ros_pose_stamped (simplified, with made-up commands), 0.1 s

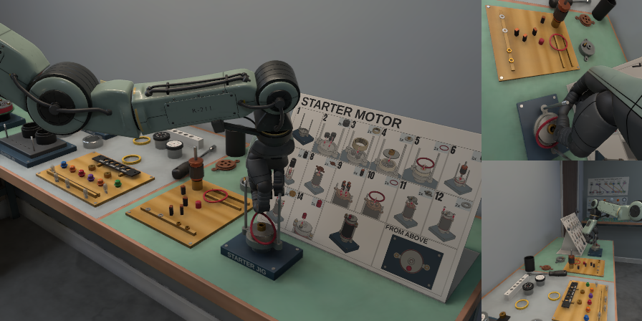R 708 130 83, 5 -35 -93, -14 92 -36, 0, tips 22 49 129, 25 62 131, 8 53 78, -13 51 69. Base. Camera 764 -689 580, -10 90 -42, 99 11 -1
pose: {position: {x: 0.7076, y: 0.1298, z: 0.0833}, orientation: {x: -0.073, y: 0.981, z: -0.180, w: 0.013}}
gripper: {position: 0.0000}
thumb: {thumb_x: 0.0216, thumb_y: 0.0492, thumb_z: 0.1291}
index: {index_x: 0.0255, index_y: 0.0624, index_z: 0.1308}
middle: {middle_x: 0.0083, middle_y: 0.0532, middle_z: 0.0782}
ring: {ring_x: -0.0134, ring_y: 0.0510, ring_z: 0.0688}
base: {forward: 0.0000, left: 0.0000, turn_left: 0.000}

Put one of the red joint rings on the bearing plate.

pose: {position: {x: 0.7062, y: 0.1337, z: 0.0802}, orientation: {x: -0.073, y: 0.981, z: -0.180, w: 0.012}}
thumb: {thumb_x: 0.0229, thumb_y: 0.0537, thumb_z: 0.1268}
index: {index_x: 0.0262, index_y: 0.0583, index_z: 0.1285}
middle: {middle_x: 0.0083, middle_y: 0.0532, middle_z: 0.0781}
ring: {ring_x: -0.0136, ring_y: 0.0504, ring_z: 0.0696}
base: {forward: 0.0001, left: 0.0000, turn_left: -0.001}
